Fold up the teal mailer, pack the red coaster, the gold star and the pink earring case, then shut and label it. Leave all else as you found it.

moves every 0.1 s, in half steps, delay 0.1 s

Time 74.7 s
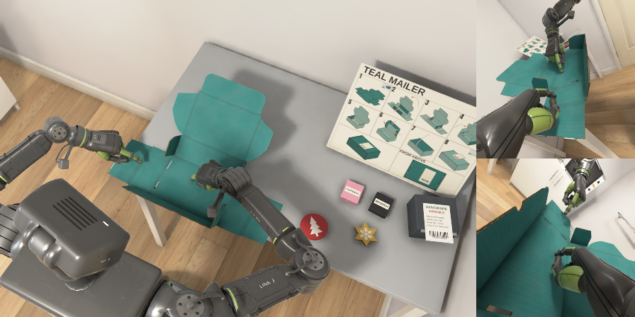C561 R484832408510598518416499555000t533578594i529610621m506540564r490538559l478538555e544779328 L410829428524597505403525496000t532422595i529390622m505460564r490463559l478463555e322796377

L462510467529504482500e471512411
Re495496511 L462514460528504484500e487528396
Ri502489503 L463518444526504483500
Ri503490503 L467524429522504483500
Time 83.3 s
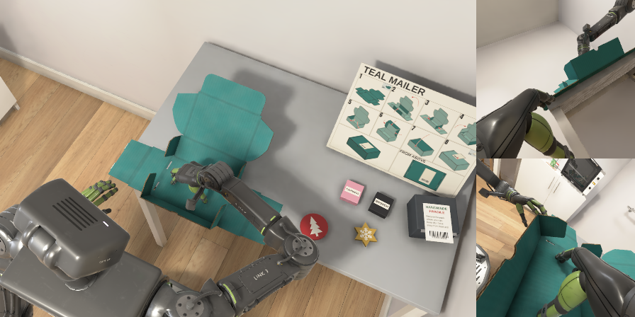C561 R467832404499600501418498558096t515488623i524606624m507605625r490541566l478539559e539781336 L401854404567539563470592475096t515512623i521394624m504394625r488393621l473398603e359822306

Rt500499500 L513518524507480489500e521512517
L521500544e495512530
L520488548e491510529
Rm499501501 L516482539e497508520
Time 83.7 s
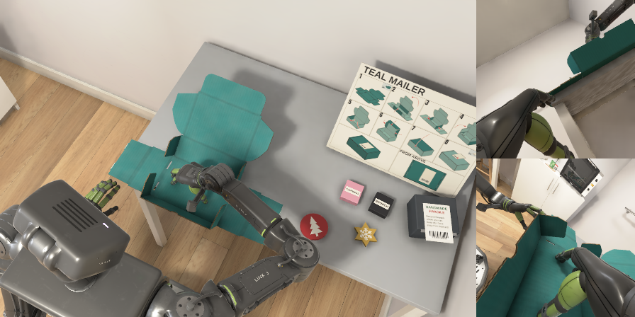C561 R467832404498600502418497558096t515488623i524606624m507606625r490541566l478539559e539781336 L404857409560530574481595476096t515512623i521394624m504394625r488393621l473398603e365825310

R503520497 L509468525500504500500e490502506
L499452512500508500500e474494496
L494442509498514502500l499498499e451488497
Rm499502502 L496436509495522503500m499496500e432484509
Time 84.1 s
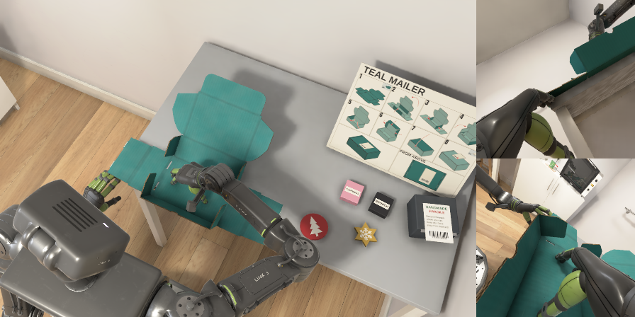C561 R467832404498600502418497558096t515488623i524606624m506606625r490541566l478539559e539781336 L406851415562530572480595477096t515512623i521394624m505397626r488393621l473398603e362825312

L501438506495528505500e423482521
L505444503494532507500e429482531
L510452502494532507500e442486536
Rm499503501 L512458503497532505500e447488541
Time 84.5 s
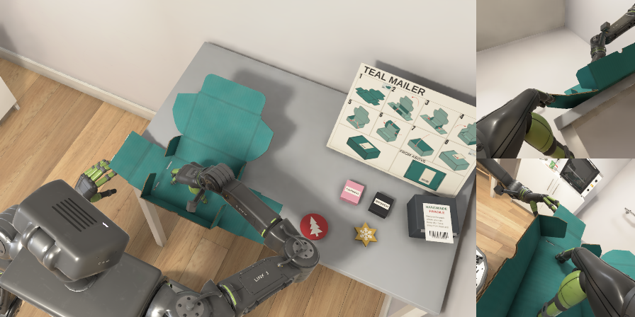C561 R467832404498600503418497558096t515488623i524606624m506605625r490541566l478539559e539781335 L406838415574536557472593478096t515512623i521396625m504393626r488393621l472396602e347822316

Rt501499499 L508472502497522503500i500497499m500501500
L504490501
hold
Rm498504500 Li501497499
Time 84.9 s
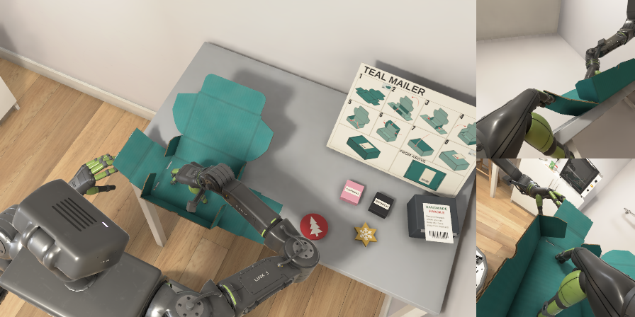C561 R467832404498600503418497558096t515488623i524606624m507605626r490541566l478539559e539781335 L408832415581539544466592481096t515512623i520396625m504393626r488393621l472396602e339820323

Rm498505500 Li501497499
Li502497499
Rt501498500 Li502497499
L501500504
